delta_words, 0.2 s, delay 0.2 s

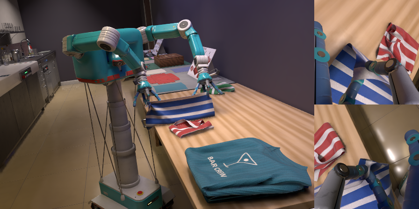R -97 428 1468, 15 82 -56, -36 57 74, 0, tips 0 -6 120, 75 0 122, 0 2 119, -76 0 121. L 237 432 1533, 3 81 -58, 18 -57 -80, 0, tips 0 6 120, 83 0 119, 0 -2 119, -83 0 119. Base. Camera 1357, -3 29 96, 99 11 0

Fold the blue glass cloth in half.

R left 4 down 11 away 21 tipnear 3t500523481i500500500m500471471r500500500 L left 4 down 11 away 22 tipnear 2t500480483i502500499m500527473r499500499 B500500500
